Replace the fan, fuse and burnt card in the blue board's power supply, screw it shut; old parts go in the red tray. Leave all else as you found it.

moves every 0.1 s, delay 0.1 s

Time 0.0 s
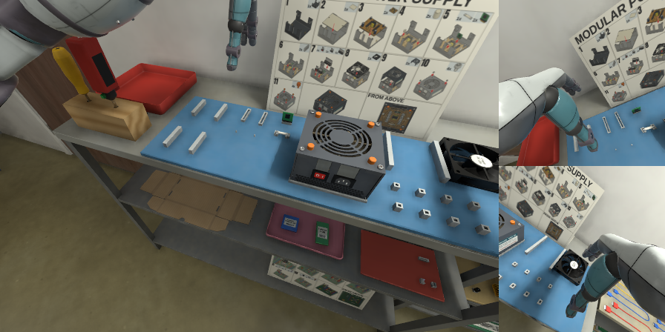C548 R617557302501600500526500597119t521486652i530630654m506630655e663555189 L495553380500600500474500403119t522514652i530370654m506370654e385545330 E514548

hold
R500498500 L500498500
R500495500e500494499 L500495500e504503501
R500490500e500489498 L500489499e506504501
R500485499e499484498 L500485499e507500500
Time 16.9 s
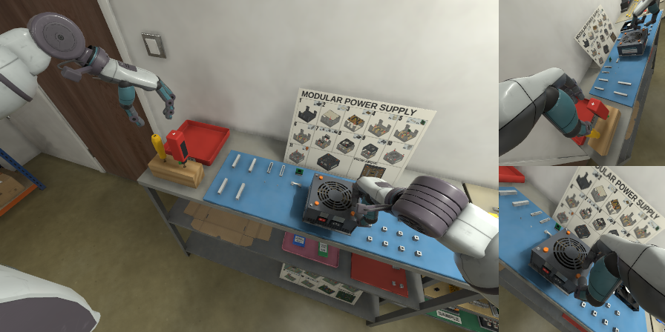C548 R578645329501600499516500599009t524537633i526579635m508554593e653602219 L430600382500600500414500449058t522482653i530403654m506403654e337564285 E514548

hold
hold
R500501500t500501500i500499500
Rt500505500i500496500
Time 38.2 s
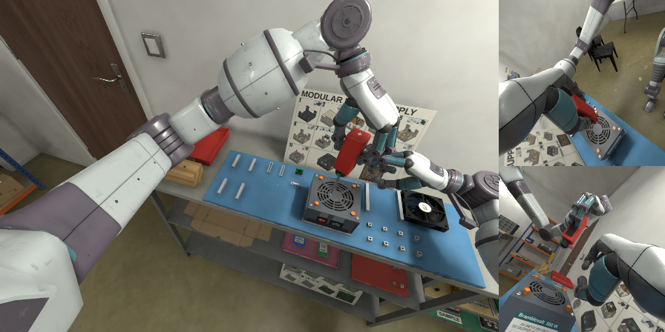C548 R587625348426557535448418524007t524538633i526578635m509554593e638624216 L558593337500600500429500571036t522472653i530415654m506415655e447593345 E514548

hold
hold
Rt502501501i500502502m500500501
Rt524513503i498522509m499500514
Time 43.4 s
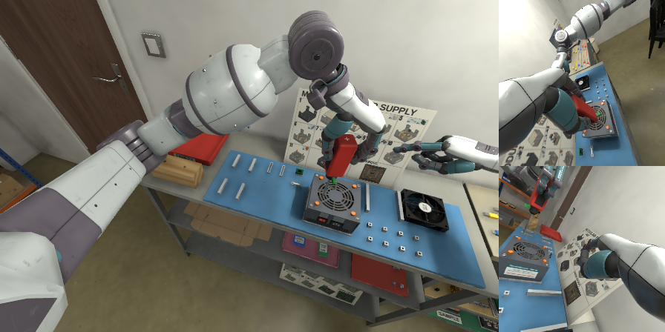C548 R624623353467588533438453562000t544596617i540636649m507550580e658593209 L553595336499600501400499505036t521472653i530415654m505415655e431596343 E514548

L495501498501481500500
L495501499501481500500
L494501498501480500500
L494500499501480500500
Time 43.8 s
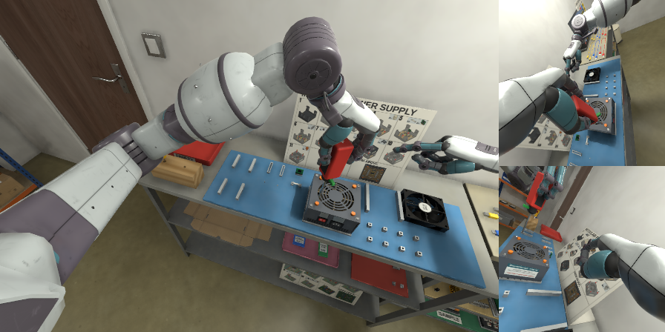C548 R624623353467588534437453562000t544596617i540636649m507550580e658593209 L550596336498600502403499477036t521472653i530415654m505415655e428597342 E514548

L494500498501480500500
L495501498501480500500
L496502498501481500500
L496502499500484500500
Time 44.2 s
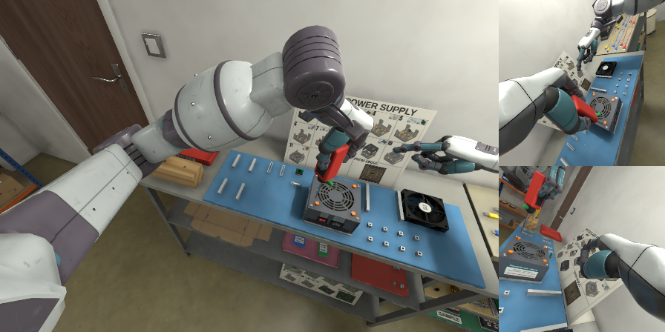C548 R624623353467588534437453562000t544596617i540636649m507550580e658593209 L548597335498600502415500447036t521472653i530415654m505415655e429599342 E514548

L496503499500487501500
L498507499501492501500
L499511499501496501500
L500509500
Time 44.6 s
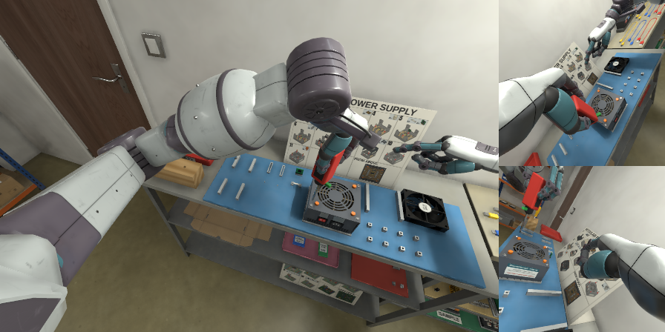C548 R624623353467588534437453562000t544596617i540636649m507550580e658593209 L547600335498600502423499436036t521472653i530415654m505415655e430600341 E514548

L500503500
hold
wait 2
L500502498
L501505497
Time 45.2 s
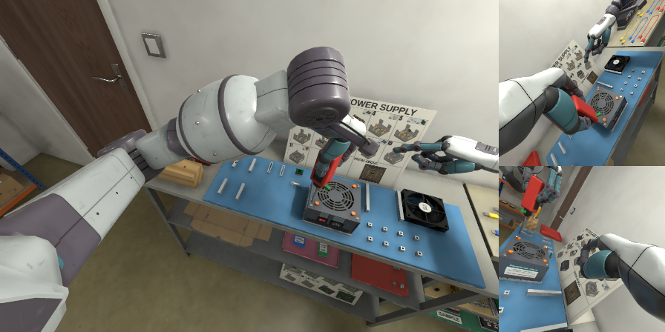C548 R624623353467588534437453562000t544596617i540636649m507550580e658593209 L547601335497600502423499436036t521472653i530415654m505415655e430601340 E514548

L501508498499501499500
L501508499
L500508500500500500500
L500508500
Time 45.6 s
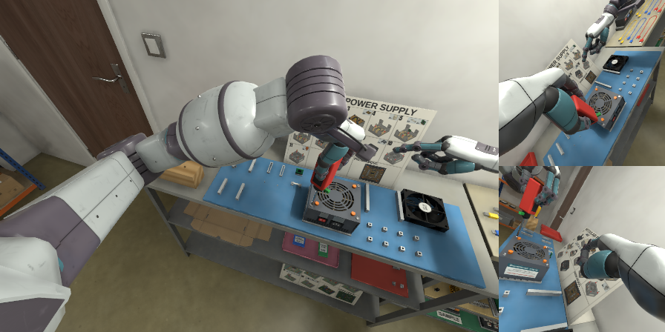C548 R624623353467588534437453562000t544596617i540636649m507550580e658593209 L547604334498600501422500437036t521472653i530415654m505416654e429603339 E514548

L500509500
hold
L499508501
hold
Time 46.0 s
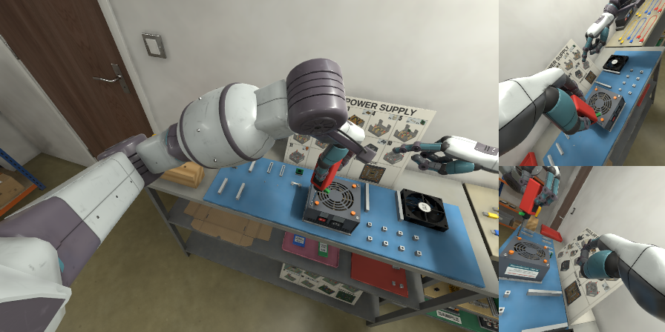C548 R624623353467588534437453562000t544596617i540636649m507550580e658593210 L548604334498600502423500437035t520472653i530416654m505415654e429603340 E514548

L499507501
hold
hold
hold
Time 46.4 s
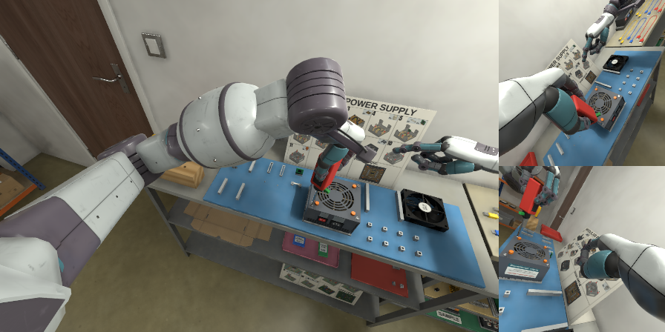C548 R624623353467588534437453562000t544596617i540636649m507550580e658593210 L547604334498600502423500437035t520472653i530416654m505415654e429603340 E514548

hold
hold
hold
L500507501
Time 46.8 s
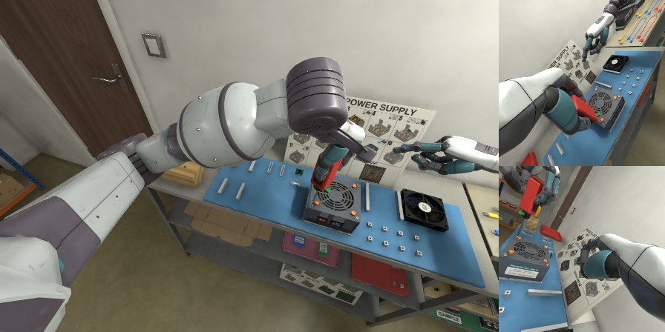C548 R624623353467588534437453562000t544596617i540636649m507550580e658593210 L547604334498600502423500437035t520472653i530416654m505415654e429603340 E514548

hold
hold
hold
hold
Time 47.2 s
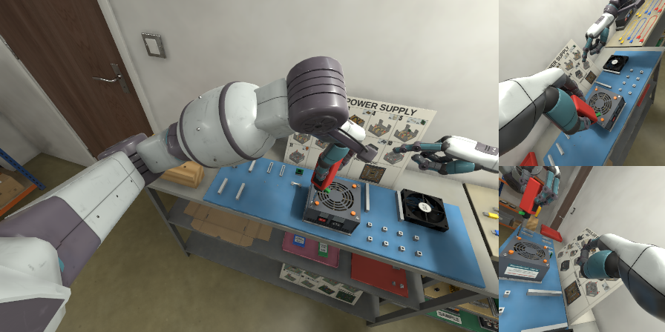C548 R624623353467588534437453562000t544596617i540636649m507550580e658593210 L548603334498600502423500437035t520472653i530416654m505415654e429603340 E514548

hold
hold
hold
hold
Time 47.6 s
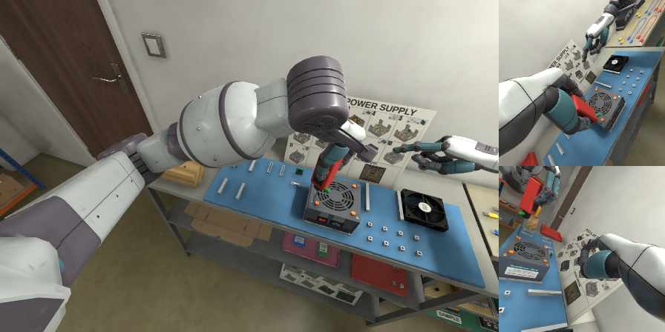C548 R624623353467588534437453562000t544596617i540636649m507550580e658593210 L548603334498600502423500437035t520472653i530416654m505415654e429603340 E514548

L499507501t503471492m501511497
L499507501
hold
L500508501
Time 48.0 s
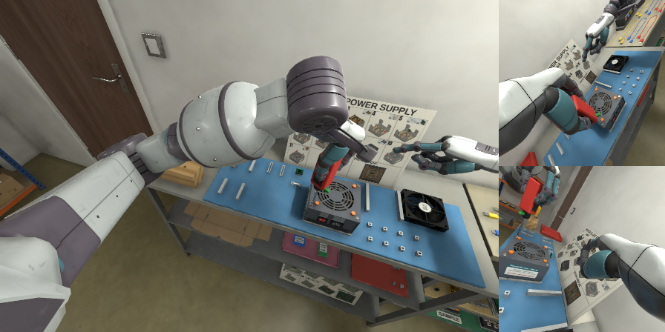C548 R624623353467588534437453562000t544596617i540636649m507550580e658593210 L547603334498600502423500437036t521472653i530416654m506415654e429603340 E514548

hold
hold
L500498501
L500488502
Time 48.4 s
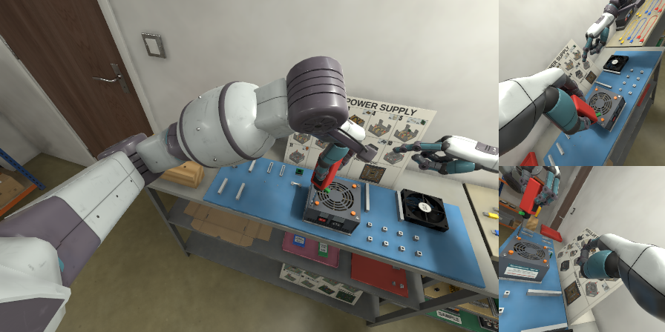C548 R624623353467588534437453562000t544596617i540636649m507550580e658593210 L547603334498600502423500437036t521472653i530416654m506415654e429602340 E514548

L504484510
L508484520
L512492533
L515497542
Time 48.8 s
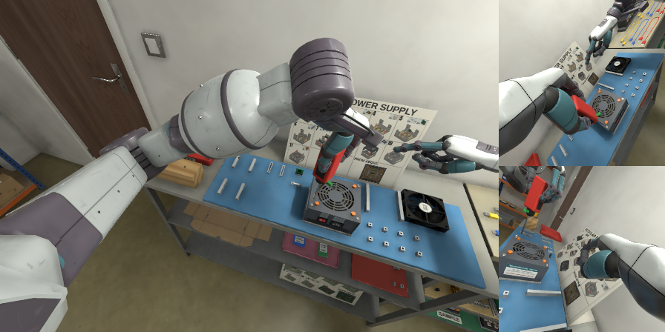C548 R624623353467588534437453562000t544596617i540636649m507550580e658593209 L549598339498600502423499437036t521472653i530415654m506415655e432599342 E514548

L516500546
L516500544
L513502536
L510503527500500499500
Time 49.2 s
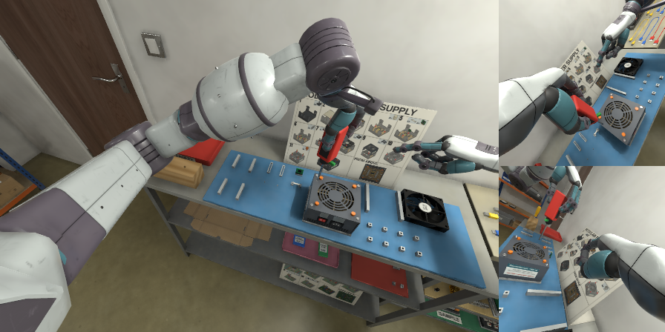C548 R624623353467588534437453562000t544596617i540636649m507550580e658593209 L556598357497600501423498437036t521472653i530415654m506415655e436596343 E514548

L506507516
L502510507
L500508501
hold
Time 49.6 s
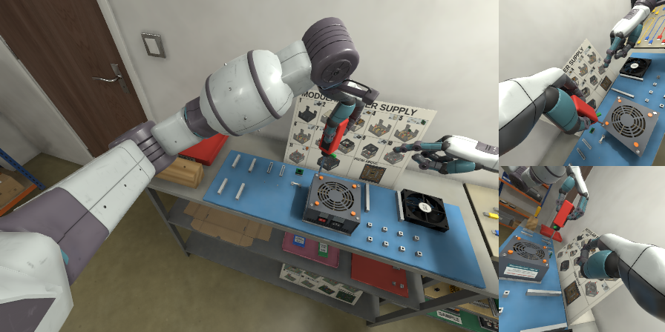C548 R624623353467588534437453562000t544596617i540636649m507550580e658593209 L558601363498600501423499437036t521472653i530415654m506415655e436597343 E514548

L500500500
hold
hold
hold
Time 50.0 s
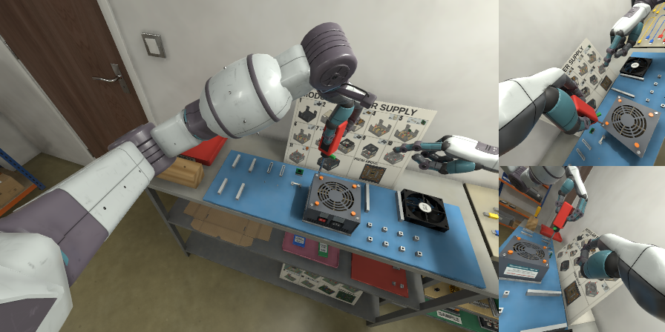C548 R624623353467588534437453562000t544596617i540636649m507550580e658593209 L558602363498600501423499437036t521472653i530415654m506415655e436598343 E514548

L499501500
L499504499501499501500
L499507499
L500508499
L500509500
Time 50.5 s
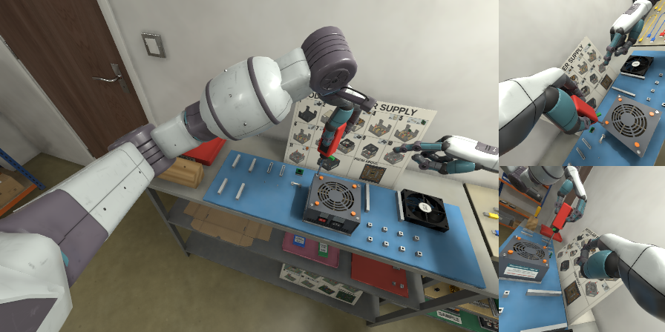C548 R624623353467588534437453562000t544596617i540636649m507550580e658593209 L558604363497600502423499436036t521472653i530415654m506415655e436598342 E514548

L500510500
R500501500
hold
hold
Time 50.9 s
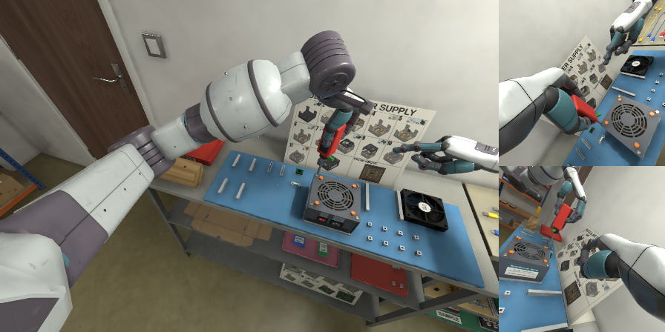C548 R624623353467588534437453562000t544596617i540636649m507550580e658593210 L558604364498600502423500436036t521472653i530416654m506415654e436599343 E514548

hold
L499508501
hold
hold
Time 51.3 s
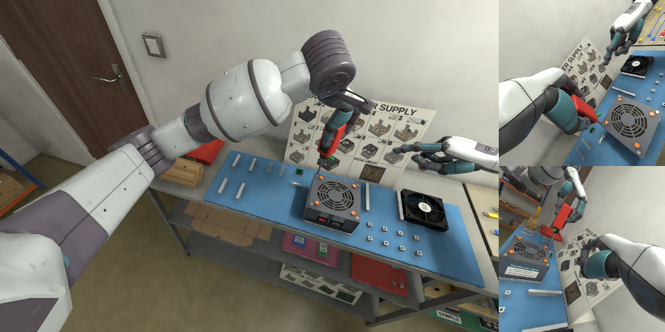C548 R624623353467588534437453562000t544596617i540636649m507550580e658593210 L558604363498600502423500436036t521472653i530416654m506415654e436599343 E514548

L500508501
hold
hold
hold
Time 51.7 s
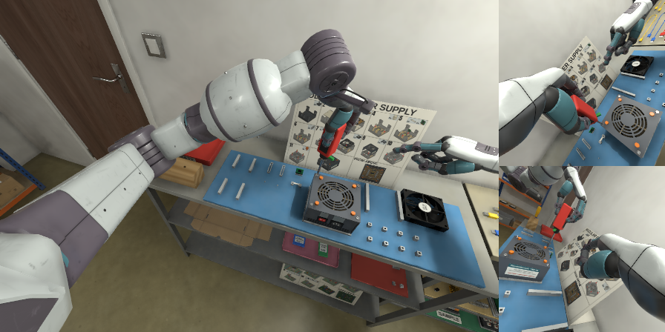C548 R624623353467588534437453562000t544596617i540636649m507550580e658593210 L558604363498600502423500436036t521472653i530416654m506415654e436599343 E514548

hold
L499508501
hold
hold
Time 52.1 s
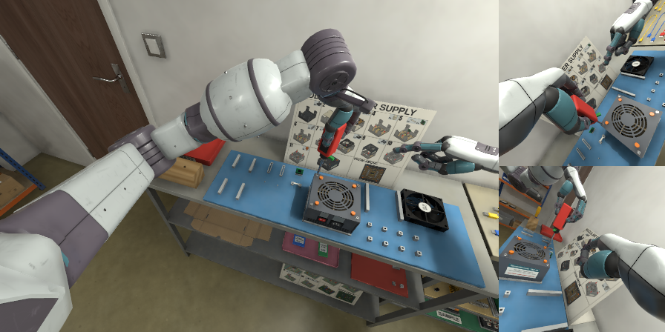C548 R624623353467588534437453562000t544596617i540636649m507550580e658593210 L558603363498600502423500436036t521472653i530416654m506415654e436599343 E514548

hold
hold
hold
hold
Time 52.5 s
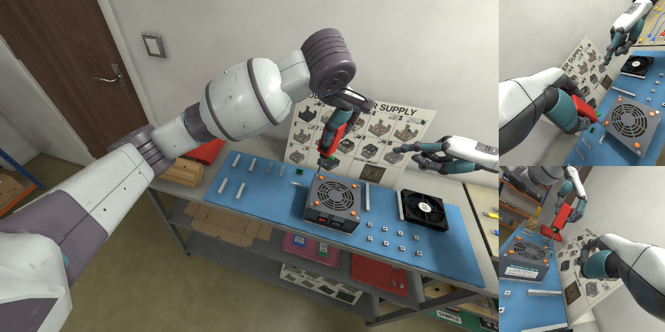C548 R624623353467588534437453562000t544596617i540636649m507550580e658593210 L558603364498600502423500436036t521472653i530416654m506415654e436598343 E514548

L500509501
hold
hold
hold
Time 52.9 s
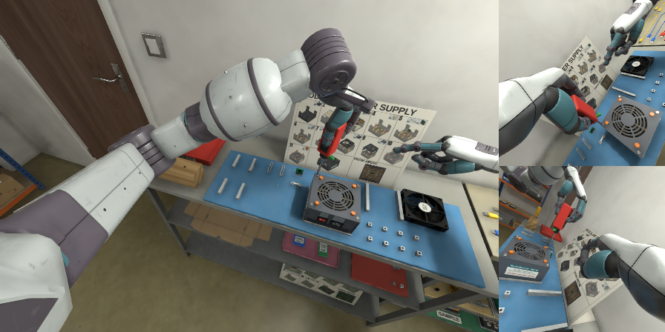C548 R624623353467588534437453562000t544596617i540636649m507550580e658593210 L558603363498600502423500436036t521472653i530416654m506415654e436598343 E514548

hold
hold
hold
hold
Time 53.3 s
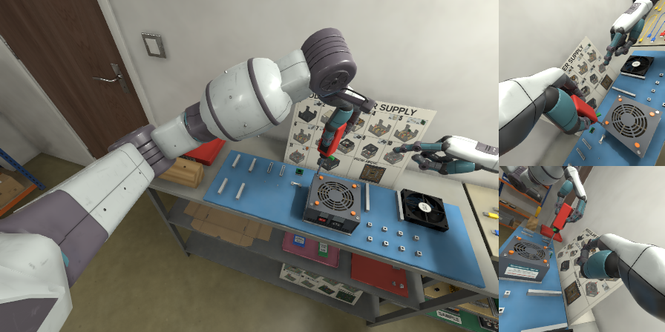C548 R624623353467588534437453562000t544596617i540636649m507550580e658593210 L558603363498600502423500436036t521472653i530416654m506415654e436598343 E514548

hold
hold
hold
hold
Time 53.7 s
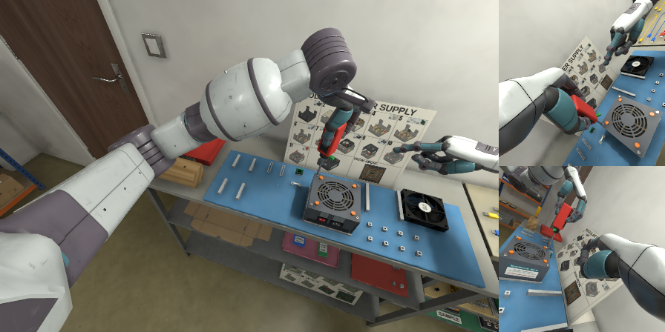C548 R624623353467588534437453562000t544596617i540636649m507550580e658593210 L558603363498600502423500436036t521472653i530416654m506415654e436598343 E514548

hold
hold
hold
L499498500
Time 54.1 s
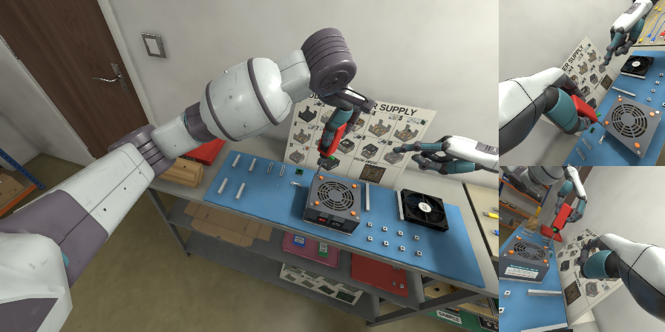C548 R624623353467588534437453562000t544596617i540636649m507550580e658593210 L558603363498600502423500436036t521472653i530416654m506415654e436598343 E514548

L501488500
L512484497
L524485492
L537493485
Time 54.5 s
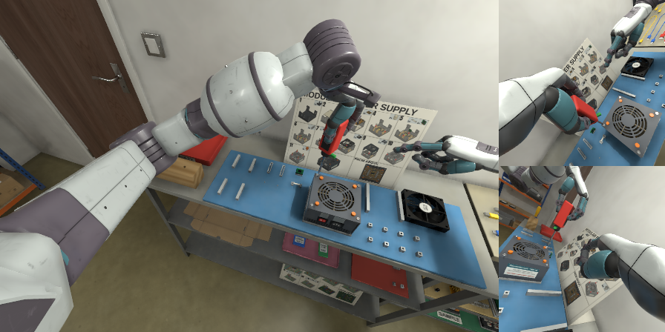C548 R624622352467588534437453562000t544596617i540636649m507550580e658593209 L561599362497600502423499436036t521472653i530415654m506415655e442596344 E514548

L545498483
L549500482500501501500
L546501484
L538502486e534495498
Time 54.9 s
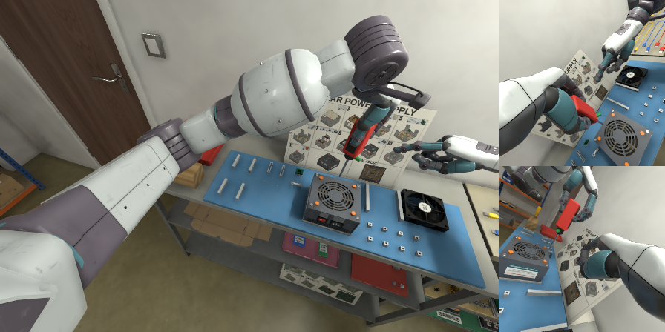C548 R624623353467588534437453562000t544596617i540636649m507550580e658593209 L578598356496600502423498437036t521472653i530415654m506415655e460594344 E514548

L528504489e523498497
L516508493e512502497
L507511497500500499500
L501509499
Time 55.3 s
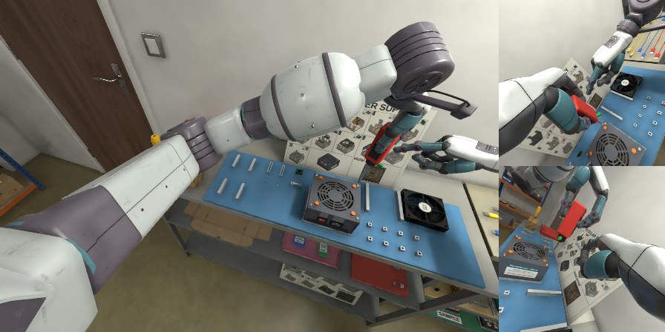C548 R624623353467588534437453562000t544596617i540636649m507550580e658593209 L588600352496600502423498437036t521472653i530415654m506415655e466593343 E514548

hold
hold
hold
hold
hold
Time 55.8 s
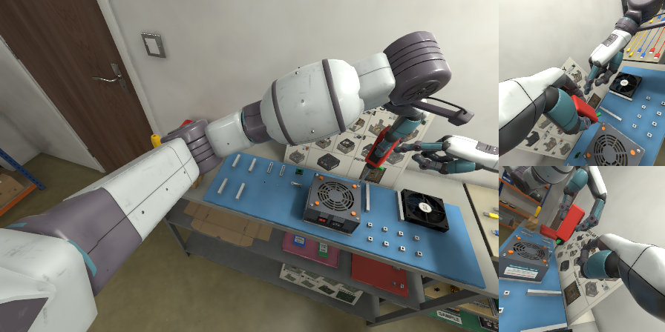C548 R624623353467588534437453562000t544596617i540636649m507550580e658593209 L589602352497600502423499437036t521472653i530415654m506415655e466595343 E514548

L500501500
L500504499501500499500
L500507499
L500509499
L500509500
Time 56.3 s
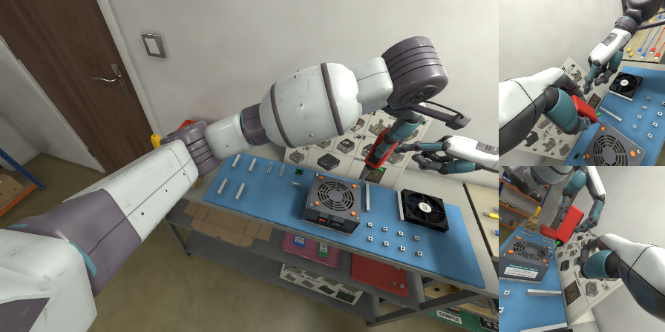C548 R624623352467588534437453562000t544596617i540636649m507550580e658593209 L589604351498600503423500437036t521472653i530415654m506415655e465596342 E514548

L500510500
hold
hold
hold
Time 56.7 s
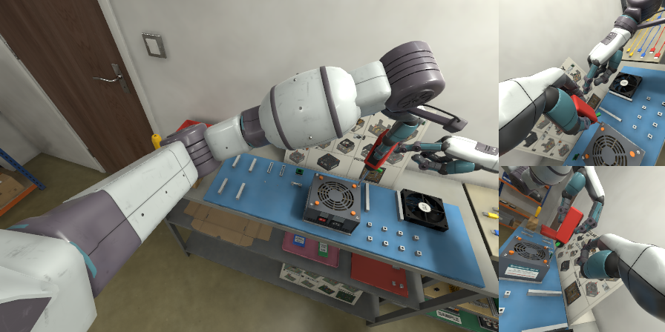C548 R624623353467588534437453562000t544596617i540636649m507550580e658593210 L590604352498600503423501437036t521472653i530416654m506415654e466597342 E514548

hold
hold
hold
L500508501
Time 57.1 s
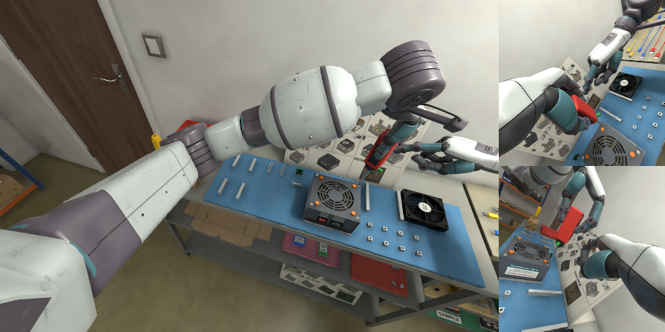C548 R624623353467588534437453562000t544596617i540636649m507550580e658593210 L589604352498600503423501437036t521472653i530416654m506415654e466596342 E514548

hold
hold
hold
hold
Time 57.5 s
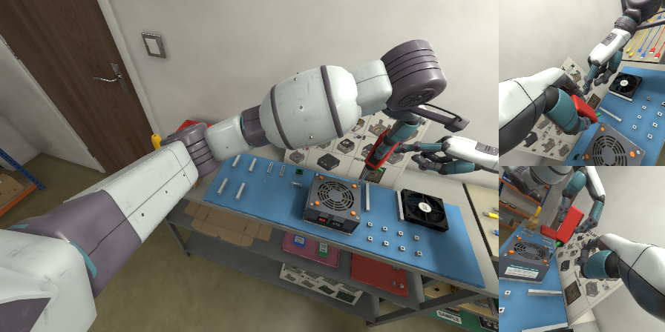C548 R624623353467588534437453562000t544596617i540636649m507550580e658593210 L590604352498600503423501437036t521472653i530416654m506415654e466596342 E514548

hold
hold
L499508502
hold
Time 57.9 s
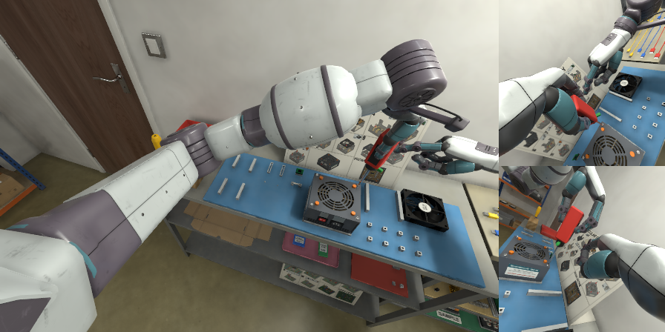C548 R624623353467588534437453562000t544596617i540636649m507550580e658593210 L590604352498600503423501437036t521472653i530416654m506415654e466596342 E514548

L500509501
L500509501
L500509501
hold
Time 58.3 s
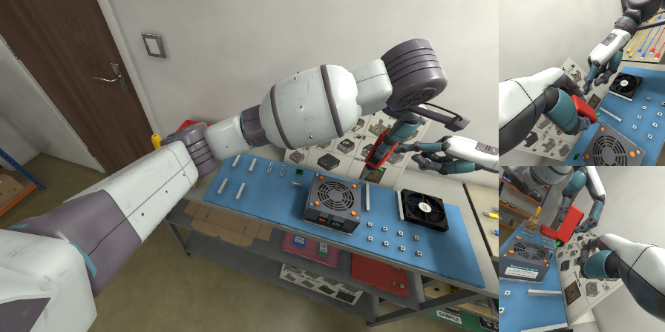C548 R624623353467588534437453562000t544596617i540636649m507550580e658593210 L589603352498600503423501437036t521472653i530416654m506415654e466596342 E514548

hold
hold
L500509501
hold
